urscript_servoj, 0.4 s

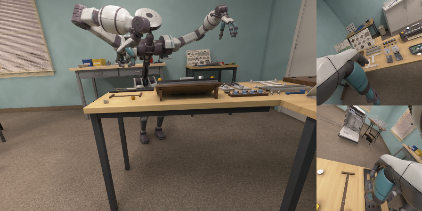R joints 157 43 -123 103 -67 112 6, 662 -300 927, 0 0 -100, -70 -71 0, 12, tips 24 35 133, 26 81 135, 8 55 93. L joints 87 114 -28 115 107 -68 13, 521 573 1118, 0 -1 -100, -100 0 0, 119, tips 22 14 152, 30 -130 154, 6 -130 154. Torso joints 268. Base. Camera 1586 -407 969, -90 29 -31, 32 95 -5
servoj([2.7471, 0.7521, -2.1399, 1.7957, -1.1685, 1.9606, 0.0970]) # right
rq_move(229) # right
set_thumb([0.024, 0.035, 0.133]) # right
set_index([0.026, 0.081, 0.135]) # right
set_middle([0.008, 0.055, 0.093]) # right
servoj([1.5114, 1.9930, -0.4900, 2.0058, 1.8681, -1.1914, 0.2294]) # left
rq_move(0) # left
set_thumb([0.022, 0.014, 0.152]) # left
set_index([0.030, -0.130, 0.154]) # left
set_middle([0.006, -0.130, 0.154]) # left
set_torso([0.268])
set_base([0.000, 0.000, 0.0000])

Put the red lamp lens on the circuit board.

servoj([2.7466, 0.7525, -2.1401, 1.7948, -1.1691, 1.9603, 0.0956]) # right
set_middle([0.008, 0.055, 0.092]) # right
servoj([1.5096, 1.9922, -0.4877, 2.0062, 1.8669, -1.1920, 0.2309]) # left
set_base([-0.001, -0.025, 0.0302])
